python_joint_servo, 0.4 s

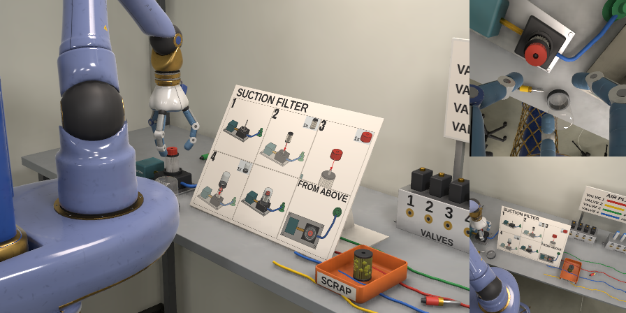R joints -64 32 -35 112 26 44 102, 404 243 946, -1 0 -100, 2 -100 0, 66, tips 0 -41 147, 35 20 147, -35 21 147. Torso joints 577. Base. Camera -554 -1049 1448, 64 71 -31, 74 -67 -1
arm.servo_j([-1.114, 0.553, -0.619, 1.963, 0.452, 0.774, 1.787])
arm.gripper.move(0.066)
arm.move_thumb(0.000, -0.041, 0.147)
arm.move_index(0.035, 0.020, 0.147)
arm.move_middle(-0.035, 0.021, 0.147)
torso.move(0.577)
base.move(0.000, 0.000, 0.000)

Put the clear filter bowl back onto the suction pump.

arm.servo_j([-0.957, 0.375, -0.429, 2.181, 0.258, 0.646, 1.013])
arm.move_index(0.036, 0.020, 0.147)
